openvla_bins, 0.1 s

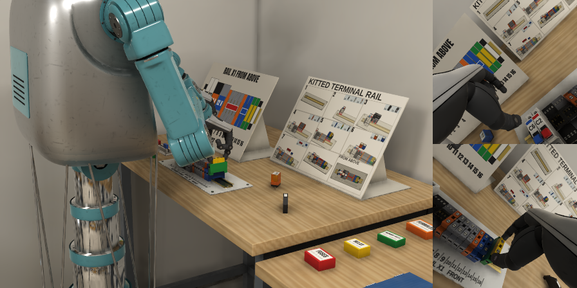R 5 36 1709, 0 96 27, 88 -13 45, 19, tips 15 23 124, 15 70 125, 7 44 71. L -48 -62 1884, 0 96 28, -89 13 -44, 35, tips 15 -12 124, 15 -81 125, 6 -44 74. Base. Camera 1402, 0 -96 -27

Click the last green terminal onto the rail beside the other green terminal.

128 121 126 128 126 127 10 128 128 128 128 128 128 128 128 128 128 128 128 128 128 128 94 128 128 128 128 128 128 128 128 128 128 128 128
